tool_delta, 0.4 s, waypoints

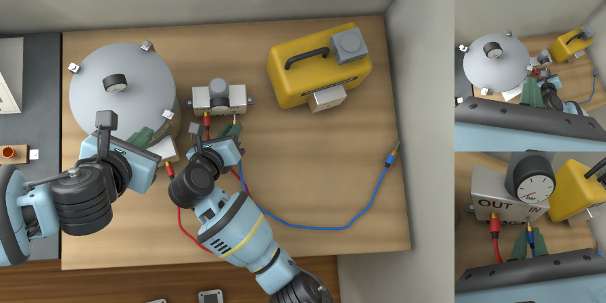R 12 1028 233, 40 61 68, 80 -59 6, 14. L -140 777 164, 25 78 58, 92 0 -39, 0. Base. Camera 1090, 0 98 17, 100 0 0

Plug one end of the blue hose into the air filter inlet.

R503500503500500500486 L500500501 B500500500
